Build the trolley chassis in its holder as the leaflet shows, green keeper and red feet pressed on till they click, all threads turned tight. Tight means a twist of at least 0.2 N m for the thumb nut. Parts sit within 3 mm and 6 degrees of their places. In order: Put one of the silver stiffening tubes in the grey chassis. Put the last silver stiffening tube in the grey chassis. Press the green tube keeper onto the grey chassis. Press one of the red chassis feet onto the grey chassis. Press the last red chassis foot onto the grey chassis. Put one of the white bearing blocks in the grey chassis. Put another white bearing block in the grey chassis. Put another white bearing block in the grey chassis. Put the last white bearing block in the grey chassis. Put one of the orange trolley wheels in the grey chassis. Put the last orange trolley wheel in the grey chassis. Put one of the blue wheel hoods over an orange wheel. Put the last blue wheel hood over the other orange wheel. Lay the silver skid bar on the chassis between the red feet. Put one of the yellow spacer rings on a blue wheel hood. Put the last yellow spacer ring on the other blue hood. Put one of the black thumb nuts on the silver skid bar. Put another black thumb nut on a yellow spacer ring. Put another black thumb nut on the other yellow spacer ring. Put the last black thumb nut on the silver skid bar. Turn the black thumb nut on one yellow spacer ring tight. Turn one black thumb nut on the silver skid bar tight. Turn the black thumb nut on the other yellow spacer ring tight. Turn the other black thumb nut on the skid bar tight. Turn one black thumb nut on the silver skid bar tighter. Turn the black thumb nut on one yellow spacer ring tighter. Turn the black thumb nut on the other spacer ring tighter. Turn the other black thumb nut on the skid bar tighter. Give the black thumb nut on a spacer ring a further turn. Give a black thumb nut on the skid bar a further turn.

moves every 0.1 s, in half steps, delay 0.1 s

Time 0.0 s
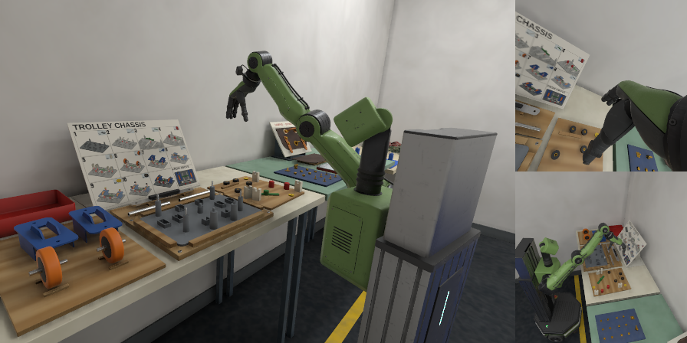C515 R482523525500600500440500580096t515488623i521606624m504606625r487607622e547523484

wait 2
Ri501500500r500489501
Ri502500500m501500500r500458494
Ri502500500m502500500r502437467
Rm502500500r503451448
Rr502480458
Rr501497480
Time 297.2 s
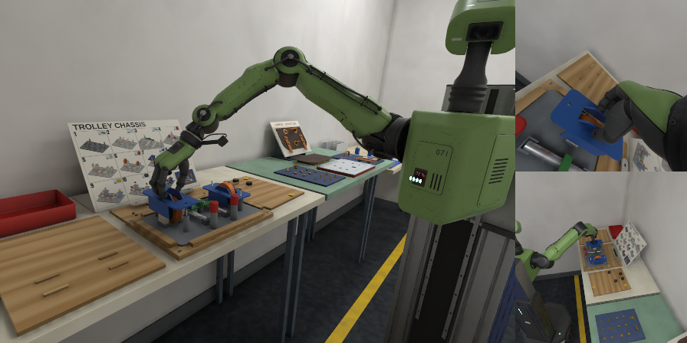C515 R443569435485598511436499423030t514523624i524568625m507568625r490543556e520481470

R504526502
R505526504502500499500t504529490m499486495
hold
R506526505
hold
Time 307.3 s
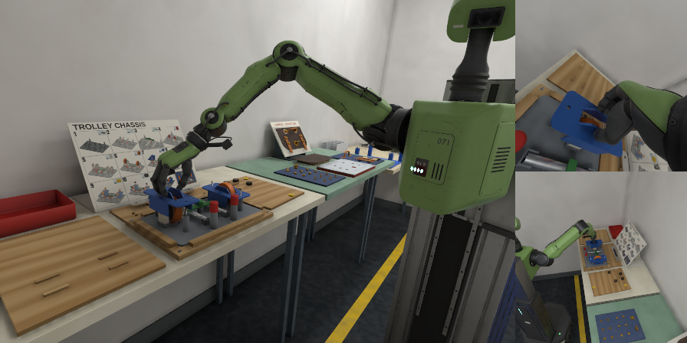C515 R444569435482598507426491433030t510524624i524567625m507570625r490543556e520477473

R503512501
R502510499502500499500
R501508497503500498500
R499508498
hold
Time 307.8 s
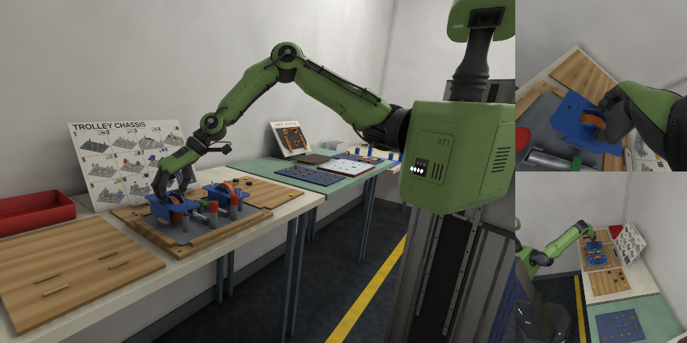C515 R445572435483598509425493434030t510524624i524567625m507570626r490543556e519478471

hold
hold
R502508499503500501500
R501516497504500499500
R501520497506500498500
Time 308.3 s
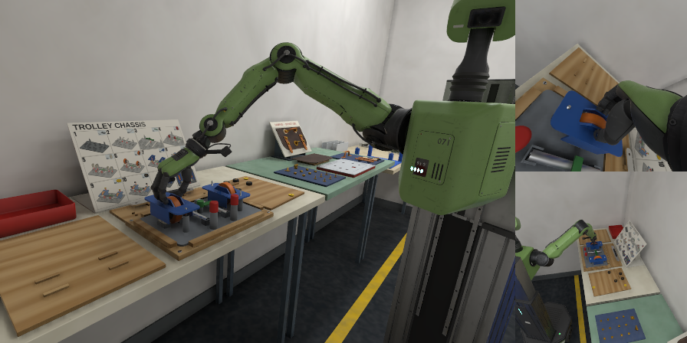C515 R445574435483598511425494434030t510524624i524567625m507570626r490543556e518479470

R499516498
R500510500
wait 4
Rt503515497i499494499m499492498
Rt500499500i500499500m500499500
Rt500499500i500501500m500501500
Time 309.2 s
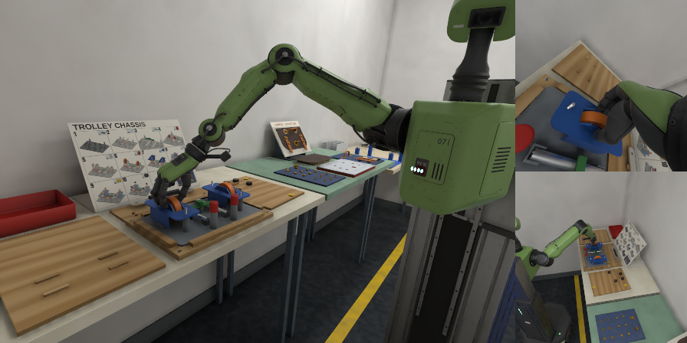C515 R445576435483598512425496434031t510523624i524568625m507570626r490543556e517479468

Rt500498500i500503500m500503500
Rt500497500i500504500m500504500
Rt502493500i500509500m500507500r500499502
Rt504492500i500511500r500499505
Rt506494500i500510500r500499505
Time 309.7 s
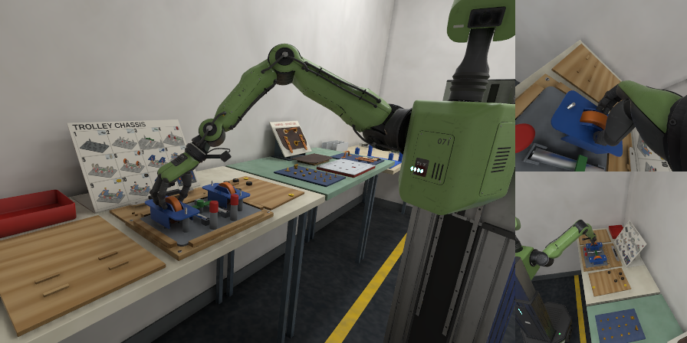C515 R445576435483598512425496434043t510517624i524574625m507577626r490543557e517480468

Rt506496500i500507500m499501499r500499505
Rr500499505
R500484500498498501500t504499501r500498504
R499454503494492502500t502501501r500499503
R494438519491496511500t499509500i500496500m500497500r500499500
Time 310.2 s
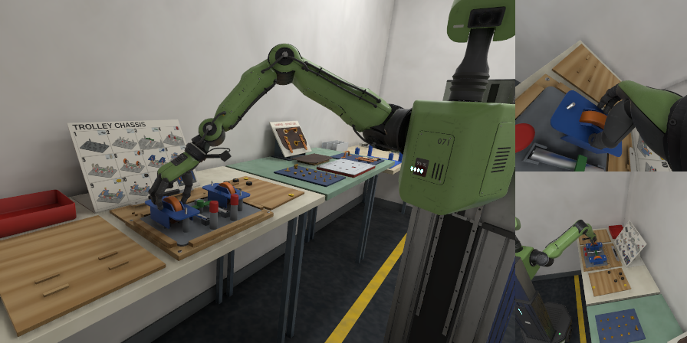C515 R444572435483598510427494432053t517512624i524583625m506578625r490540565e519478471

R486444543486508526500t499512499i499494500m500495499r500500497
R481460561486520536500t498502500i500499500m500499500r500500501
R479474568488530540500t499496500i500499500m500503500r500500502
R483480570492534537500m500503501r500500502
R488480571496536537500
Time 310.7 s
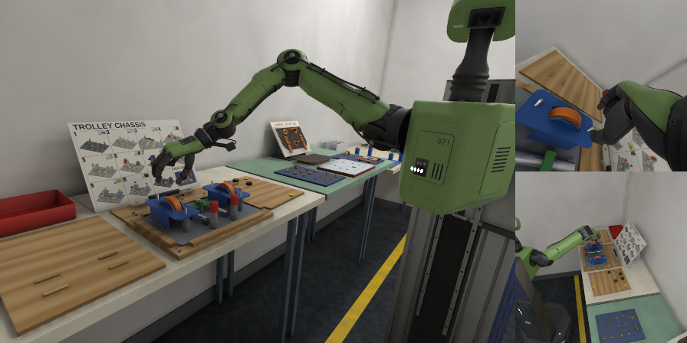C515 R439562449457590506423466446046t515517624i524579625m506577625r490540566e528483493

R495478574499538534500
R501476579503540532500
R504472584504542531500
R510470585505544528500
R517468588503546525500
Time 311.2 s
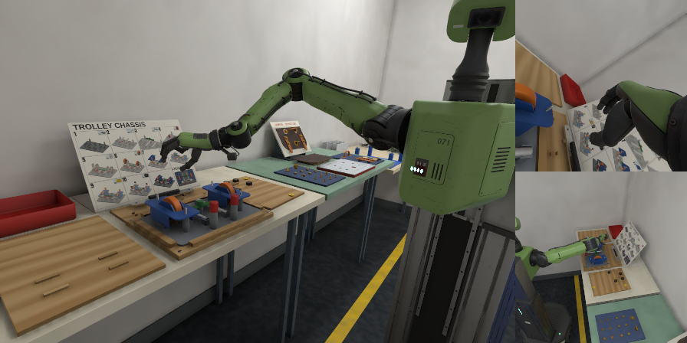C515 R438554471437573526422442475047t515516624i524578625m506578625r490540566e535494508

R521466590499546523500
R521468587492544520500
R521474580481542518500
R516480569471538515500
R508488555465534512500
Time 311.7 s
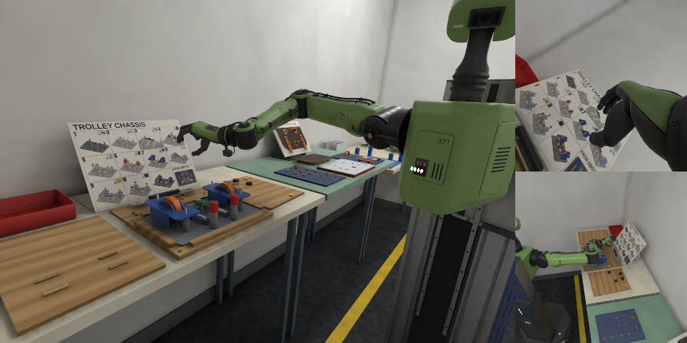C515 R444546495440565546432428513047t515516624i524578625m506578625r490540566e545517519

R496494544461532510500
R483498536460530508500
R475502527460530501500
R465508519461528493500
R457516508461522483500
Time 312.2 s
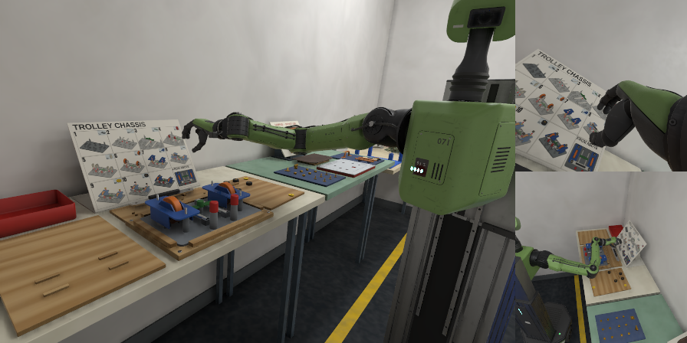C515 R441547504449579535445439558047t515516624i524578625m506578625r490540566e538549508

R452524494465514473500
R450532481467506467500
R452540465474494462500
R454550454478484461500
R459562448483478461500
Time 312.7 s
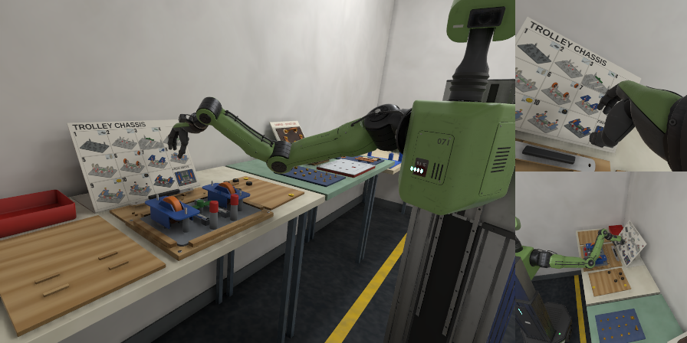C515 R428556497478597509436478574047t515516624i524578625m506578625r490540566e518549481

R469570451487478467500
R479576466494484480500
R490574482498492489500
R497560495
R500540500
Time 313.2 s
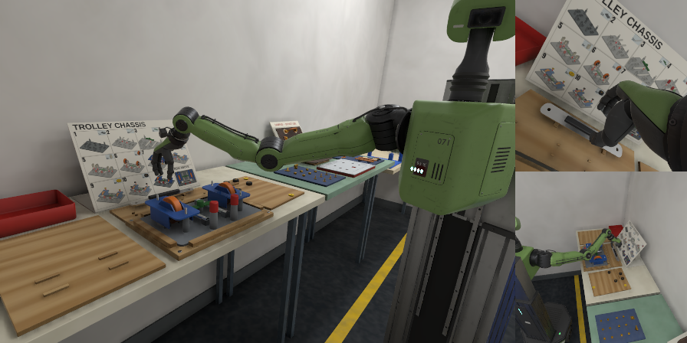C515 R423576487500600499424501564047t515516624i524578625m506578625r490540566e514547471

hold
R500502500500500500500
hold
hold
hold
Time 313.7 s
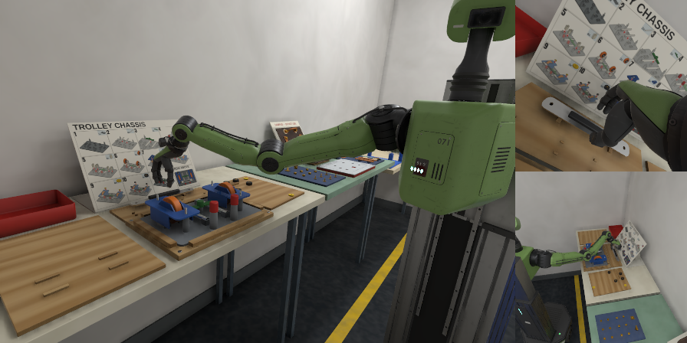C515 R423579487500600499424500565047t515516624i524578625m506578625r490540566e514548471

R501518502501500502500t500508500i500493500m500492500
R501534504t500503500i500499500m500499500
R501536504t501512499i500495500m500495499r500500498
R501530502500500500500t500504500i500496500m500495500r499500500
R502526499m500495500r500500501
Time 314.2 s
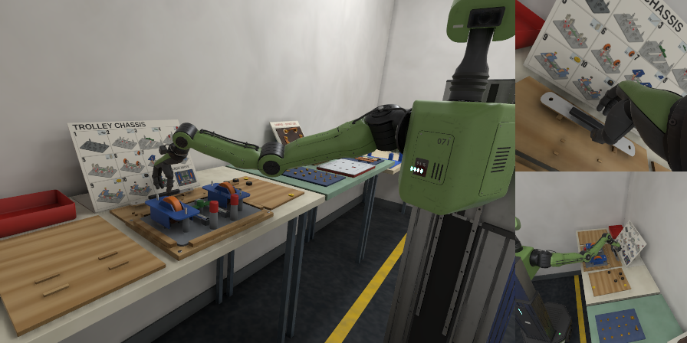C515 R423586488500600500424500565032t516525624i524573625m506572625r490540565e515551471

R500518500t499501500i500496500m500496500r500500501
R500510500t500503500i500498500
Rt501514497i499493499m500493498r500500497
Rt500502500i500499500m500498500r500500499
Rt500509498i500494499m500495499r500500498
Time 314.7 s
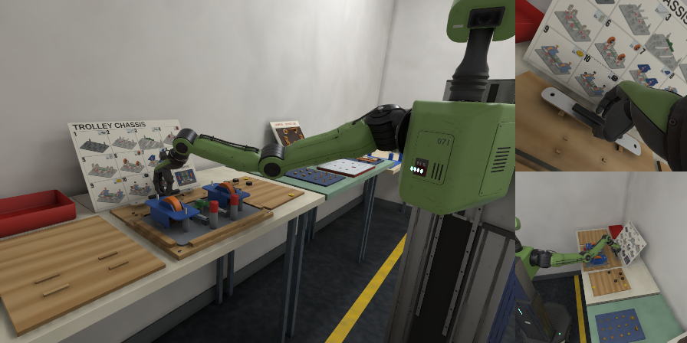C515 R423589488500600500424500565017t516533623i523566625m506564624r490540564e515552470

Rt499493502i501501501m500503502r500500502
Rm500503501
hold
Ri500501500
Rt500506500i500495500m500495500
Ri500494500
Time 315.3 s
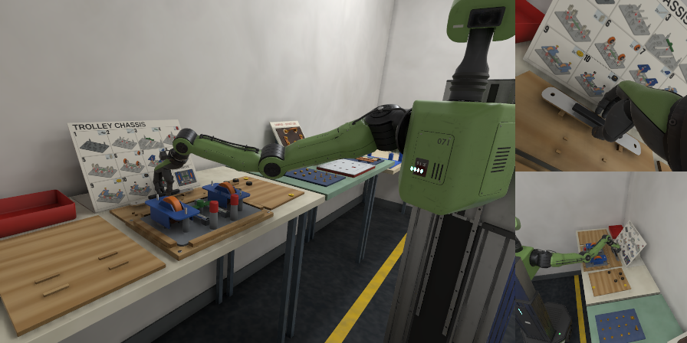C515 R423589488500600500424500565023t515527625i524566626m506566625r490540566e515552470

Rt500506500i500494500m500495500
Rt500505500i500494500m500501500
Rt500501500i500494500
Rt501506498i499496499m500496499
R500496500500500500500t501508497i499496498m500494498r500500498
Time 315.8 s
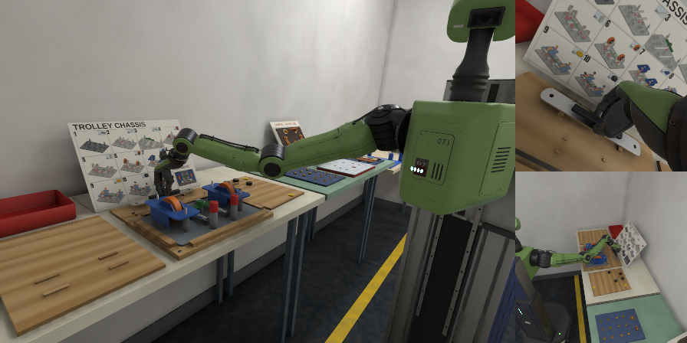C515 R423589488500600500424499565014t515532625i525559626m506564626r490540566e515552471

R500470500t501511497i499496498m500493498r500500497
R500436500i499494498r500500497
R500408500499498503500t501511497i498493498m500495499r500500497
R498396504503496508500t501512496m499495498r500501498
R489396515509494520500t501513496i498492497m499494498r500501498
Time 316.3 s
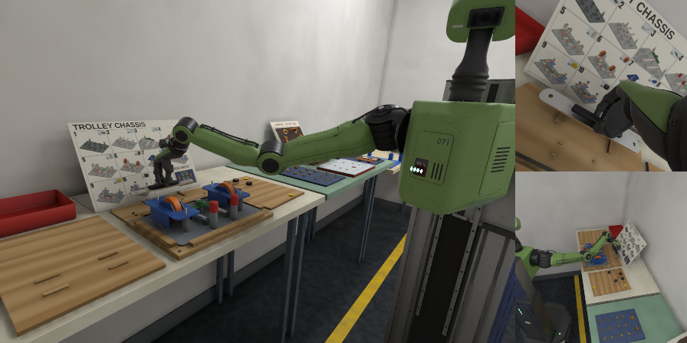C515 R422574488498600501423498564010t515534624i524559626m507560625r490540562e514546472

R482404527514494531500t502514495m499494497
R478422535520492540500t502515495i499491497m500493497r500500498
R479438536523490545500t502517495i499491497
R484446530526486545500
R490450524529482543500t502519493i498490496m500492496r500501499
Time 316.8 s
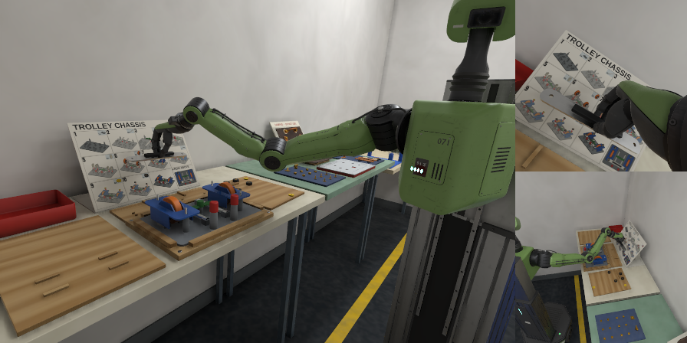C515 R416552497464592516425462554009t515535624i524558626m506559625r490541560e520550483

R494458516532476539500
R500464510531474535500t503521492i498489496m499491496r500501499
R504474499532470529500
R508482490534466525500t503523491i498489496m499490496r500500499
R512490482534462521500
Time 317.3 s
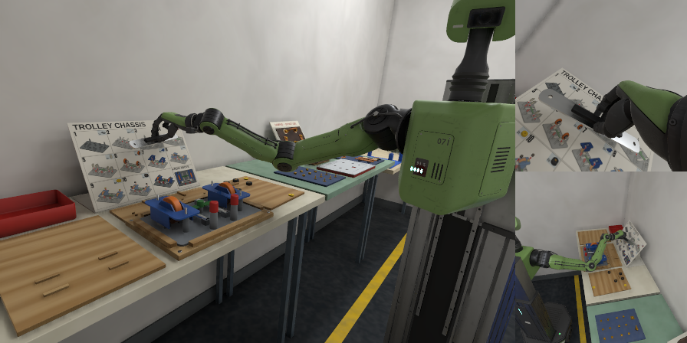C515 R415540500430566527435425514008t515535624i524558625m506559625r490542558e533552500

R514494478533460516500t503525490i497487495m499489495r500500499
R518498473532458512500t504526489m499488494
R521500471532458507500
R525502469532456505500t504528488i497486495m500488494r500501499
R529502468532456500500
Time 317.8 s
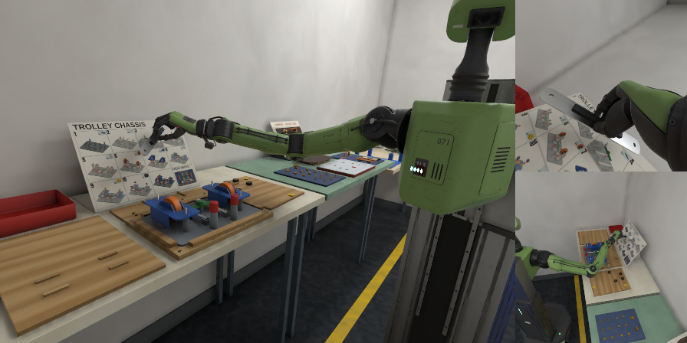C515 R418539493416552516446421470008t515535624i524558625m506559625r490542557e543541514

R531502467530456499500
R532502466531454496500
R535504466529454492500
R538502467528456488500
R539502468530456487500
